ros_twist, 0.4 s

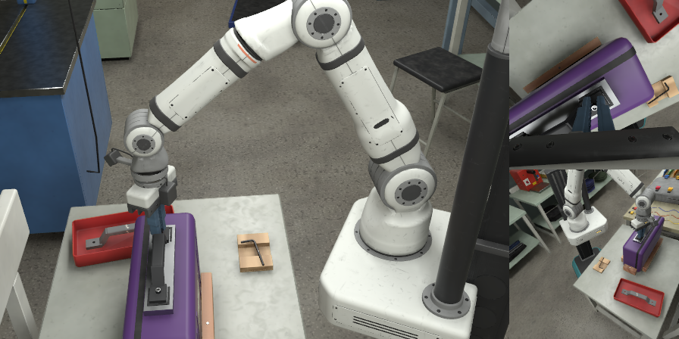R 489 250 974, -1 0 -100, 0 -100 0, 8. Base. Camera -68 1035 1793, 32 -74 -59, -92 -39 -2

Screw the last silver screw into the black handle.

twist: {linear: {x: -0.006, y: -0.011, z: 0.000}, angular: {x: -0.02, y: 0.00, z: -2.10}}
gripper: {position: 0.000}
cmd_vel: {linear: {x: 0.000, y: 0.000}, angular: {z: 0.000}}
